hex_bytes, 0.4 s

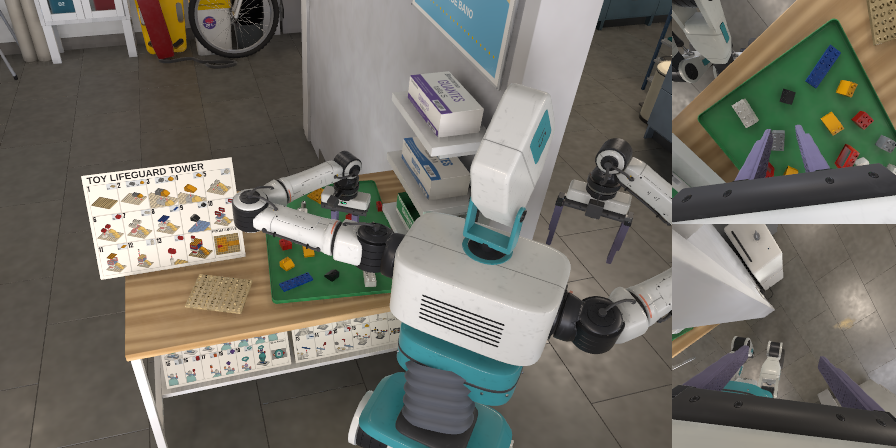R 598 943 1070, 0 100 0, 89 0 -46, 128. L 45 1144 1318, 0 100 -1, -96 0 29, 42. Base. Camera 1246, 1 64 77, 100 -2 0

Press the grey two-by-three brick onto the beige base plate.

8008008008008008000006246F58C57EF8049ABAB1800800800
